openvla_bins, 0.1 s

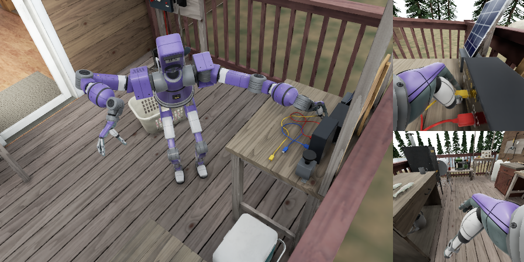R -415 87 1504, 39 89 23, -84 44 -31, 96, tips 15 -12 123, 21 106 124, 4 106 125, -13 107 122. L 713 -75 1649, 59 73 35, -48 66 -57, 2, tips 10 -35 122, 15 -60 126, 6 -45 63, -10 -43 55. Base. Camera 1256, -10 -69 -72

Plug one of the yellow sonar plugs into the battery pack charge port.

128 128 128 128 128 128 255 128 128 128 128 128 128 128 128 128 128 128 128 127 127 129 129 127 128 0 125 138 134 125 117 136 128 128 128 128 128 128 128 128 128
